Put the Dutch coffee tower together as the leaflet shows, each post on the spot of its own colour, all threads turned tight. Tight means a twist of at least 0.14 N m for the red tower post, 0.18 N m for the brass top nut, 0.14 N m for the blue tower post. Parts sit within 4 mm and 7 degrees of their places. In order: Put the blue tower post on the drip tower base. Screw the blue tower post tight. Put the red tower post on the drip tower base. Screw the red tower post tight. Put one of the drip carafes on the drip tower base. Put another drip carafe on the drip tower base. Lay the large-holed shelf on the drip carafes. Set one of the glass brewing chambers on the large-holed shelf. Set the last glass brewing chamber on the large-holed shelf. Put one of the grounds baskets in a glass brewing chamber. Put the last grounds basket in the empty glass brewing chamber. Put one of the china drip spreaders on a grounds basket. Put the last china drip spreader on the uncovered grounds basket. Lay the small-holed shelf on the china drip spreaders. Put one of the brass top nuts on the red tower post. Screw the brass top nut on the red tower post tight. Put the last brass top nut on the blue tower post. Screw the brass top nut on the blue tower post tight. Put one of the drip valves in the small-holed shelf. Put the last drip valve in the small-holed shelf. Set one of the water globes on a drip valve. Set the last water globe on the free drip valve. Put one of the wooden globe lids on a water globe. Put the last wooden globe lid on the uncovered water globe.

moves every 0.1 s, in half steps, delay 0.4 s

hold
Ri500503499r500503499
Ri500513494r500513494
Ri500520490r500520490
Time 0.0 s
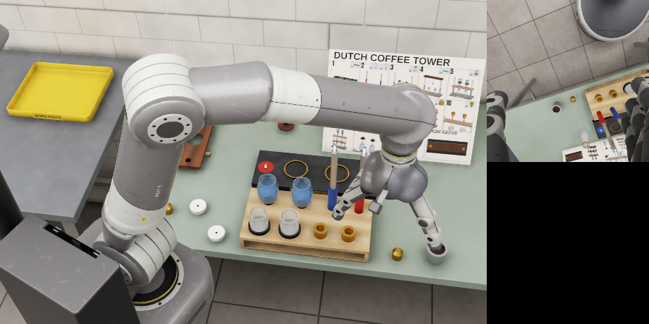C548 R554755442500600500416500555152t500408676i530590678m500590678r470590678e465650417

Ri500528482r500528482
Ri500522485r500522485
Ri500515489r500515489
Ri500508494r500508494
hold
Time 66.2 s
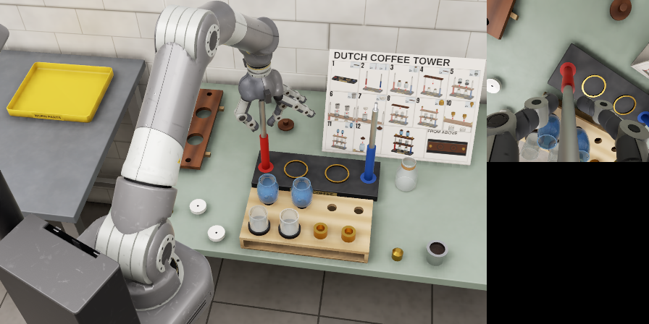C548 R494811570500600500591500540023t500475676i530625657m500522678r470625656e464683496

R500500500499398502500
R500500500500396500500
R500500497500396500500
R500500500500398500500
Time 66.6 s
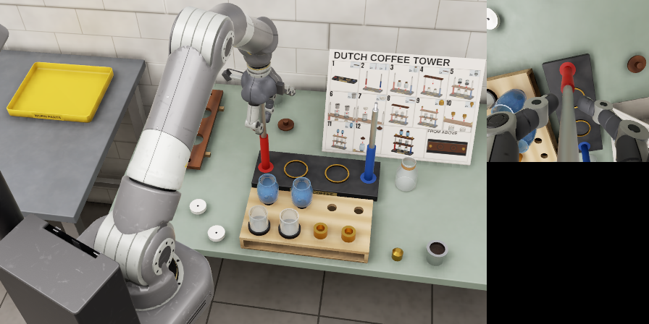C548 R494811570500600500535500594023t500475676i530625657m500522678r470625657e471683494

R500502500500398500500
R500500500500398500500
R500498500499398502500
R500500500499396502500
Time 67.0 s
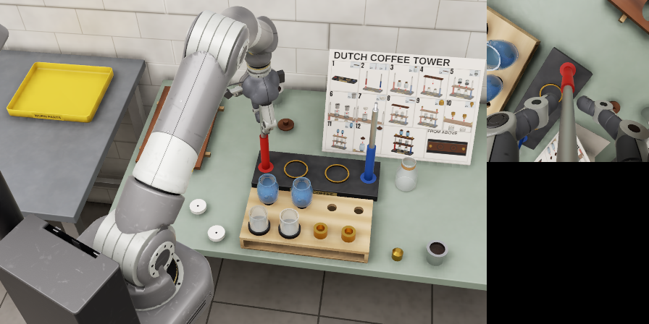C548 R494811570500600500457500590023t500475676i530625657m500522678r470625657e478685491

R500502500500396500500
R501500498500398500500
R500498500500398500500e530514489
R502500501500398500500
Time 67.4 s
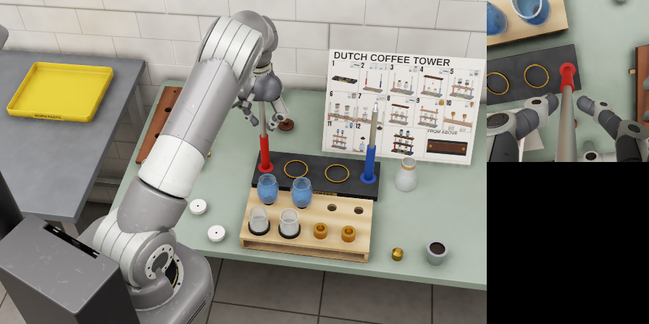C548 R493811570500600500405500533023t500475676i530625657m500522678r470625657e484687489

R501502498500398500500
R500500500500404500500
R498500499500440500500
R500500500500480500500
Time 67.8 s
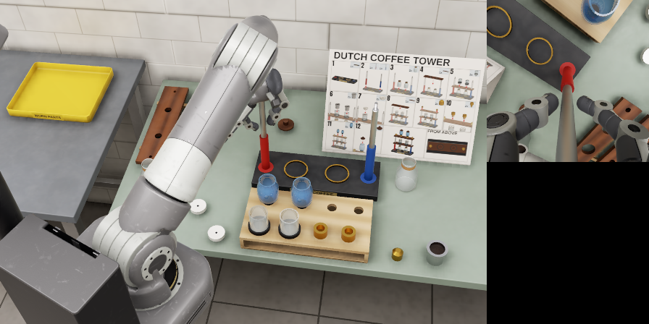C548 R493811570500600500411500455023t500475676i530625657m500522678r470625657e490690487

hold
hold
Rt500503500m500497500
R502500501500504500500t500505500m500496500
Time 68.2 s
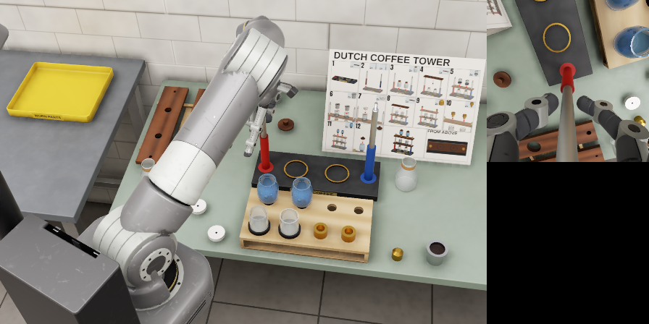C548 R494811570500600500449500414023t500475676i530625657m500522678r470625657e494692485

Rm500496500
R499500502500504500500t500504500m500496500
R498500499500512500500t500504500m500496500
R500500500500524500500t500504500m500495500
R500500500500554500500t500501499m500498499
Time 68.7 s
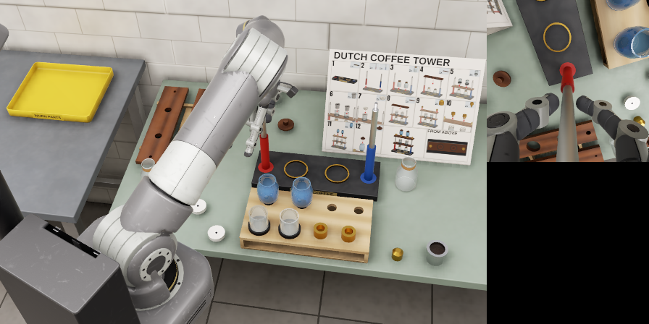C548 R494811570500600500448500415020t500477676i530625657m500520678r470625657e494692485

R500500500500586500500t500504498i500498502m500493497r500498502
R500500500500600500500t500507497i500494505m500488495r500494505
R501500498500604500500t500509496i500491508m500486494r500492507
R501498498500604500500t500509497i500491507m500487495r500492506
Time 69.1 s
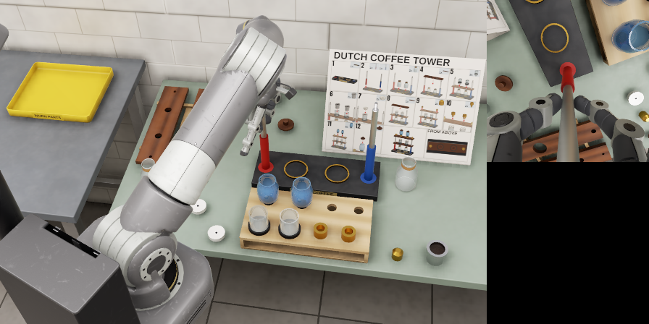C548 R493811571500600500440500420013t500481676i530625657m500517678r470625657e493692486

R500498500500604500500i500492506r500492506
R498498499500604500500i500492506r500492506
R498498499500604500500i500492505r500492505
R498498499500604500500i500492505r500492505e478492508
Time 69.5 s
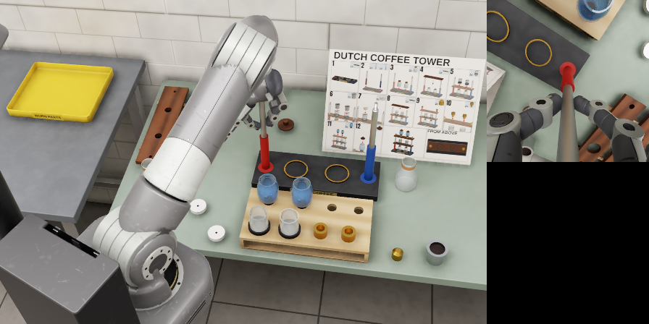C548 R493811571500600500402500480011t500481675i530620661m500516677r470620661e489689487

R498498499500604500500i500495503r500493505
R498498499500604500500i500494503r500492505
R497498500500604500500
R497498500500604500500i500495503r500500499
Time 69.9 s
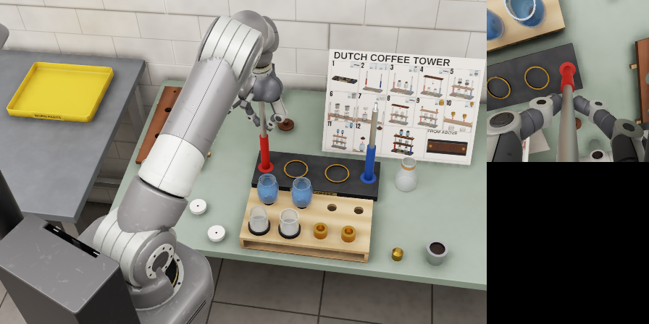C548 R494811571500600500418500557011t500482675i530610669m500516677r470611668e483687489

R497498500500604500500i500495503r500501499
R497498500500604500500i500495502r500499500
R496498502500604500500i500498501r500495502
R496498502500604500500i500499500
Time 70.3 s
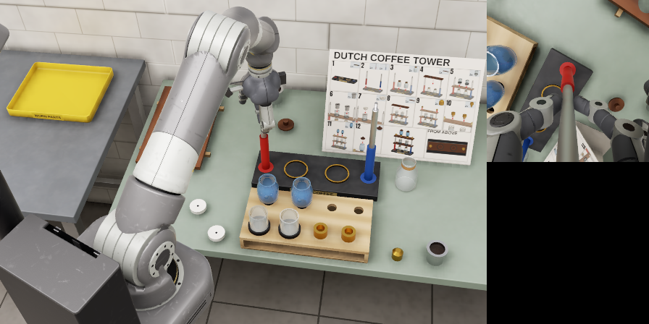C548 R494811571500600500484500599011t500482675i530602673m500516677r470601674e477685491

R496498502500604500500i500498501r500495502
R497498503500602500500
R497498503500602500500
R497498503500604500500
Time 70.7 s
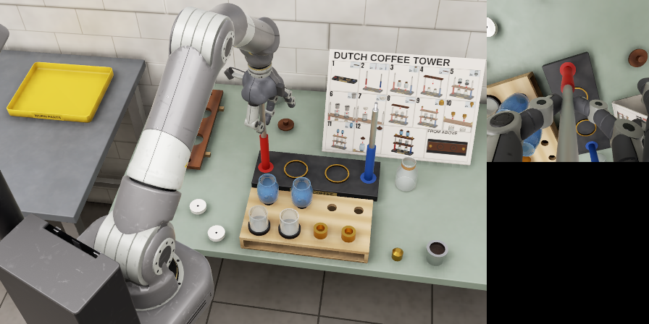C548 R494811570500600500560500580011t500482675i530597676m500516677r470600674e470684494

R497498503500604500500
R497498503501604498500e470504511
R499498504501604498500
R500498503500604500500
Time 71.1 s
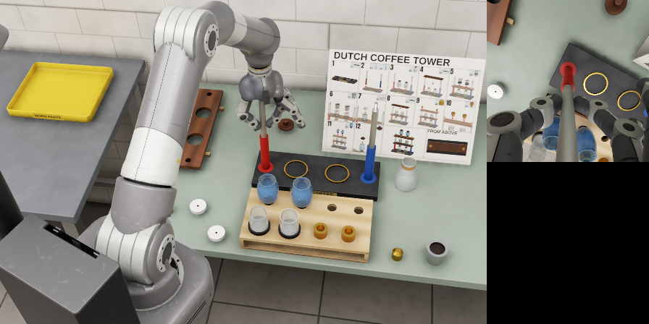C548 R494811570500600500599500513011t500482675i530596676m500516677r470596676e463684497

R500498503500604500500
R500498503500604500500
R500498503500602500500
R500498503498604499500
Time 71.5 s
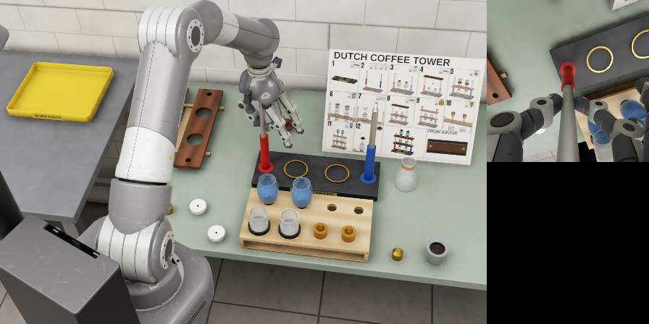C548 R494811570500600500578500437010t500482675i530595676m500516678r470596676e455684500

R499498502498604499500
R500498500501604498500
R500498500501598498500
R500498500500562500500
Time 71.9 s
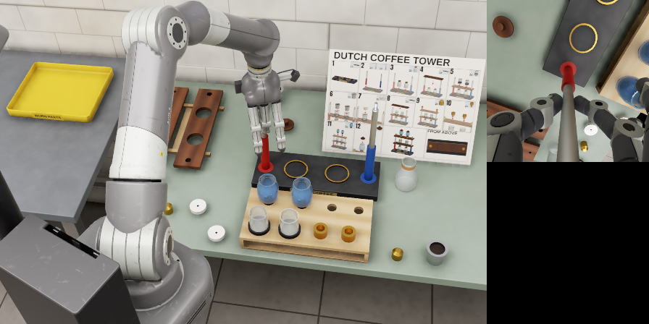C548 R493811570499600500509500400011t500482675i530595676m500516678r470596676e447687503

R500498500500522500500
Rt500507497i500499500m500489496r500498501
R500498500t500504499m500493498
Rt500503499i500501499m500496499r500501500
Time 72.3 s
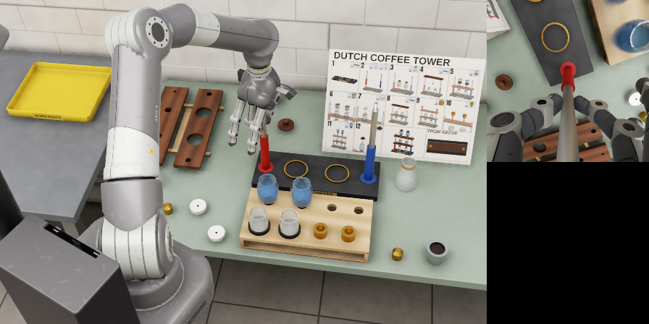C548 R493811570500600500436500424011t500482675i530595676m500516678r470596676e438691506

Rt500501500i500501500m500498500r500501500
R500498500500496500500t500499500m500500499
R500500500500484500500t500498500m500501500e493504505
R500500500500468500500t500497499m500503499
R498500499500438500500t500496500m500504500
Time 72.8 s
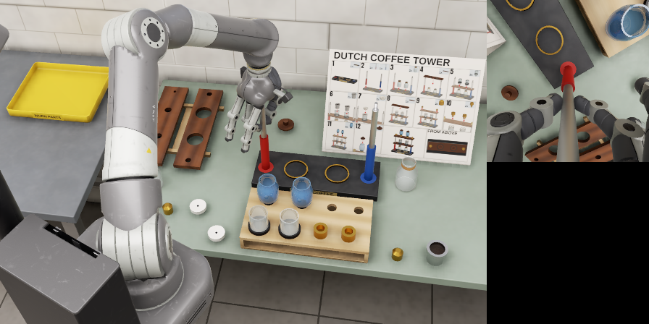C548 R493811571500600500428500430011t500482676i530594676m500517678r470595676e437691507

R501500498500412500500
R503500497500400500500t500497500i500511494r500511494
R500500500500398500500i500517490r500517490
R500500500500398500500i500517490r500517490
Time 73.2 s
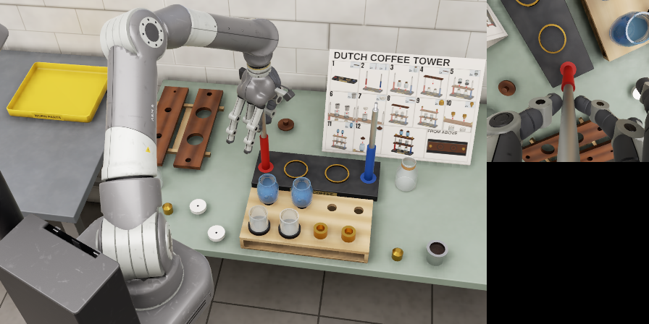C548 R493811571500600500438500422015t500480676i530595676m500518678r470596676e437691507

R500498500500396500500t500499500i500516489m500501500r500516489
R500498500500396500500i500514489r500513490
R500500500500398500500i500511491r500510492
R500500500500400500500
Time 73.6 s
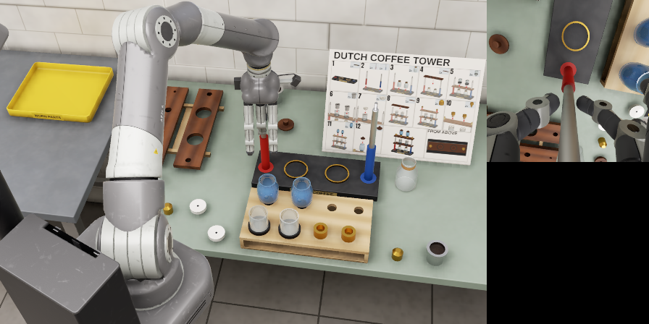C548 R493811570500600500506500400022t500476676i530603672m500522678r470604672e444688504

R501500498499398502500r500503497
R501500498499398502500
R500500500500404500500i500501499r500501499
R500500500502438501500
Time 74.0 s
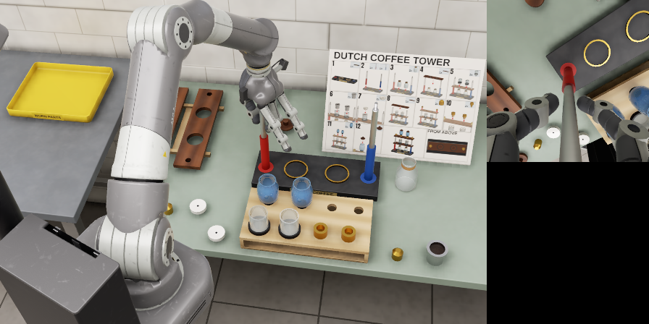C548 R493811571501600500576500435023t500476676i530621660m500522678r470621660e452685501

R500498500500478500500
R500498500500498500500
hold
hold
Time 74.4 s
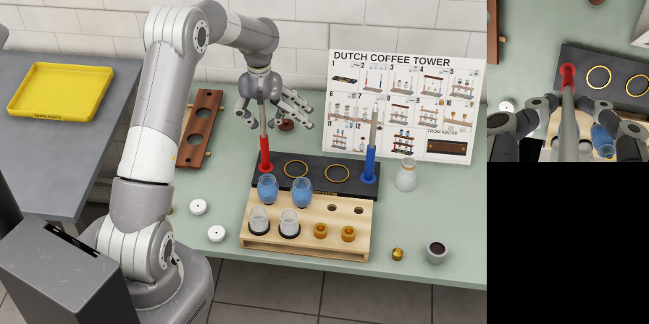C548 R494811571500600500600500506023t500476676i530624657m500523678r470624657e460684498

hold
hold
R501502498
hold
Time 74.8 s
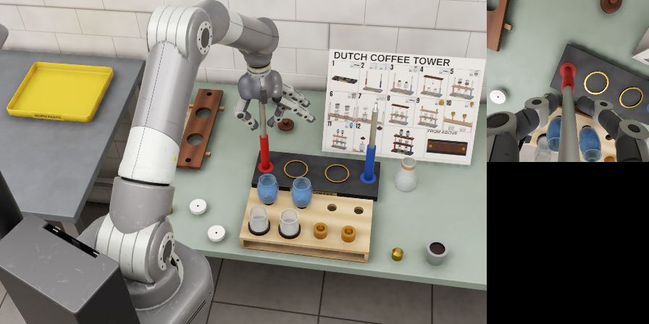C548 R493811571500600500599500516023t500476676i530625657m500523678r470624657e461683498

hold
hold
R498504499t500503500m500497500
R498506499500502500500t500505500m500495500
R498508499500504500500
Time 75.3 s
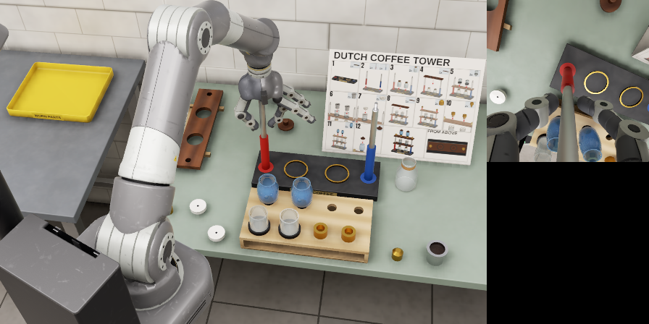C548 R494811570500600500599500516023t500476676i530625657m500523678r470624657e461683498

R500510500t500505500m500495500
R500514500500502500500t500505500m500495500
R500516497499504502500t500499500m500495500
R500520497499508502500t500508497i500497503m500487495r500497502
R500522497498516499500t500516492i500494505m500474487r500493506
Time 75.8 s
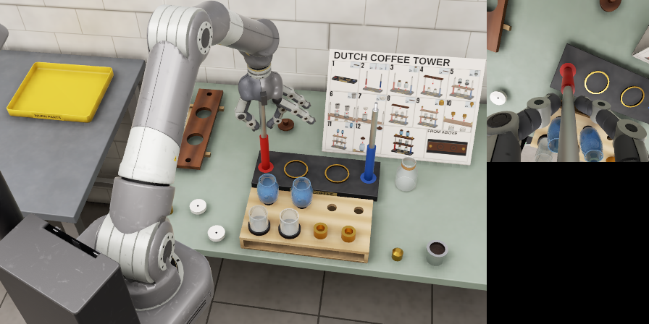C548 R494812570500600500599500514016t500479676i530625657m500519678r470624657e461684498

R497522497497542500500t500524489i500493506m500465480r500493506
R498522499499570502500t500523489i500492506r500492506
R497522497499582502500t500524489i500492506m500465480r500492506
R498522496499584502500t500523489i500492506r500492506
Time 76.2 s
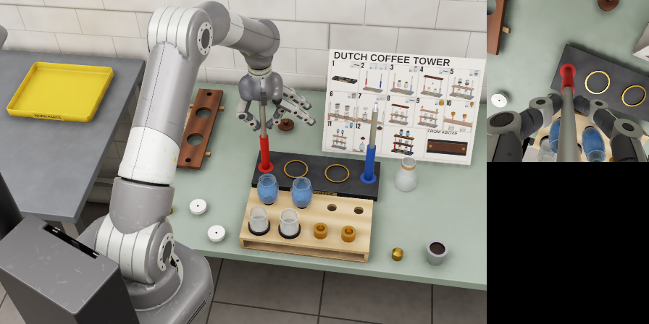C548 R494812571500600501599500511012t500481676i530624657m500516679r470624657e461684498

R498522499499584502500i500492505r500492505
R497522497499580502500i500492505r500492505
R497522497499550502500i500492505r500492505
R495522496496518502500i500492505r500492505
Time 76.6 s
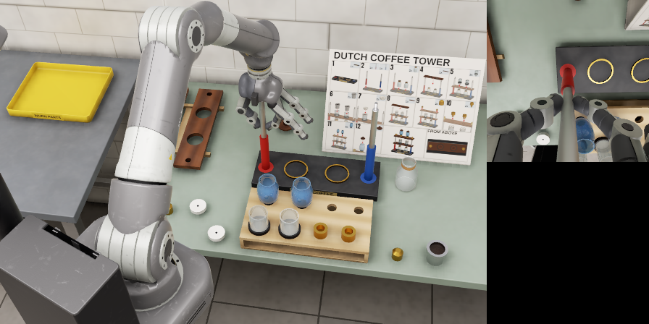C548 R494812571500600501594500466009t500483675i530616664m500515678r470615665e456685500

Ri500492505r500492504
Ri500493504r500494503
R494520495t500517493i500496502m500473487r500497501
R494508495497502503500t500506498i500502499m500490497r500502499
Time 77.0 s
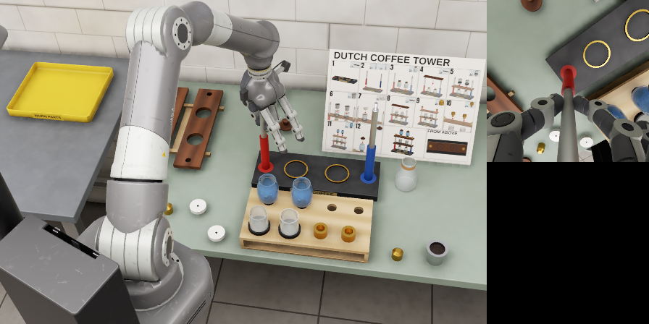C548 R494812571501600502565501424008t500484675i530606670m500515678r470606671e450686502

R494498495t500499500i500504498m500501500r500504498
R494496495t500498500m500502500
Rt500497499m500503499
R498498499499502502500t500496499i500501499m500503499
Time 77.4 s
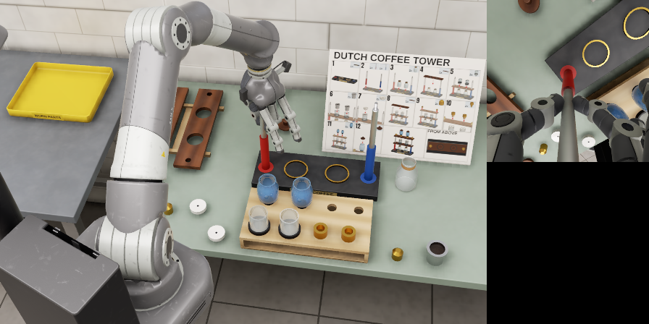C548 R494812571501600501564500423008t500483675i530598675m500515678r470598675e450686502

R500500500t500492500i500512493m500507499r500511493
Ri500515490m500506500r500516490
Rt500495501i500515490r500516489
R500498500t500495501m500504501r500513491
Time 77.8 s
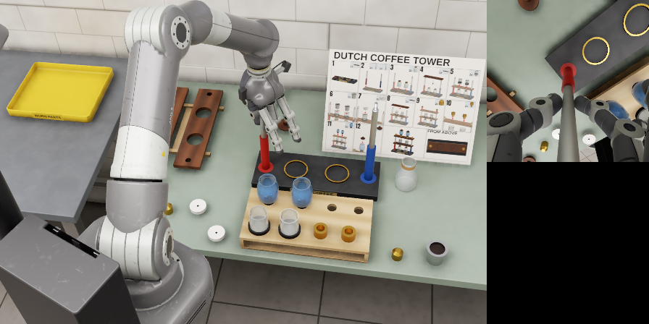C548 R493811570500600501563500422014t500481675i530602673m500518678r470601673e450685502

R500484500t500488500i500506495m500512500r500509493
R497470497t500486500i500505496m500514500r500506495
R485472487i500505496
R467484478
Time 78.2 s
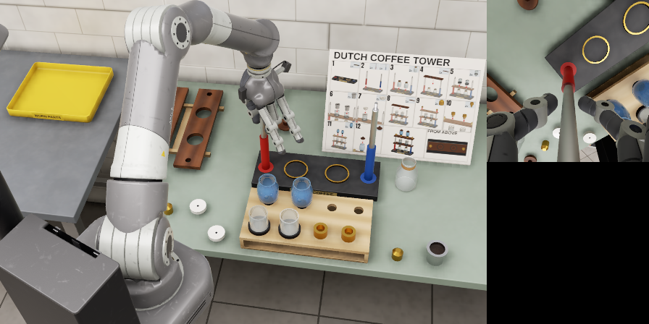C548 R493811570500600500562500422027t500474675i530614666m500524678r470615665e450685502

R436498468498498499500i500505496m500502500r500503497
R408512460500494497500i500504496
R389522462501490498500
R382526470500488500500e454480480
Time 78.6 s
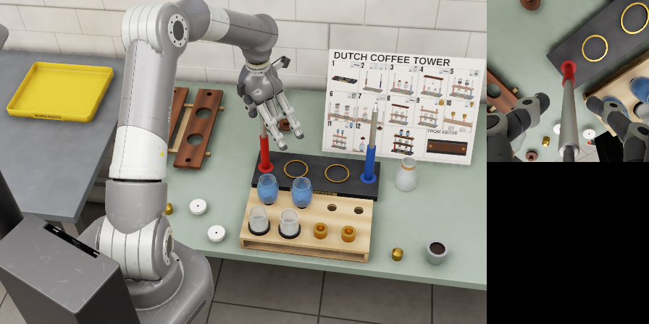C548 R492807569500600501562501422051t500462676i530619662m500537678r470623659e449682500

R380528473499486502500
R378528471499486502500r500504496
R378528471497486500500
R381530474497486500500
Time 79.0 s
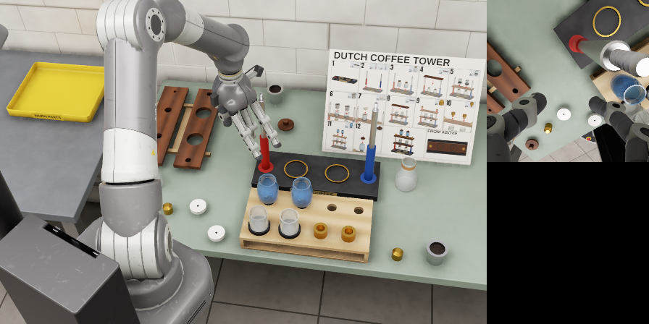C548 R473809562501600501566500425056t500459676i530623658m500539678r470622660e439675494

R390530476499488502500r500503497
R403528476500488500500
R433528483500492500500r500503497
R464528491
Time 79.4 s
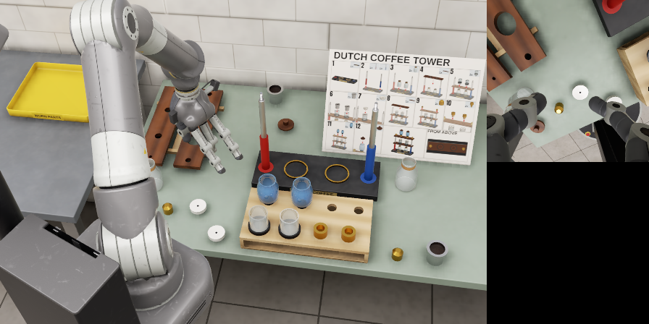C548 R446815556500600500573500432056t500459676i530624657m500538678r470622660e428673491

R488516498500498503500
Rr500503497
R501500498
R500500500500500500500
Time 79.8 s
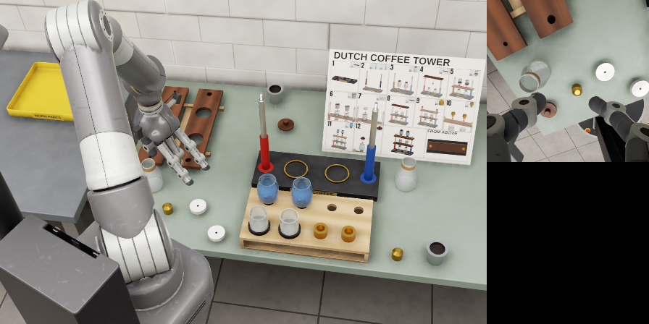C548 R426821551501600500579499438056t500459676i530624657m500538678r470621660e417674491

R500500500r500503497 B501500500
B510500500
Rr500503497 B525500500
Rr500503497 B538500500
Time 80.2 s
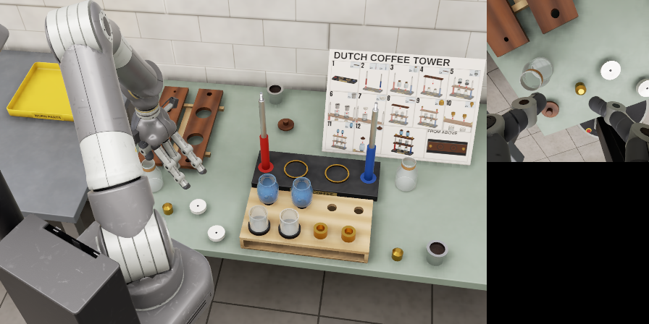C548 R424823551500600500579500439056t500459676i530624657m500539678r470620661e417675491

Rr500503497 B544500500
Rr500503497 B540500499
Rr500503497 B529500499
Rr500504496
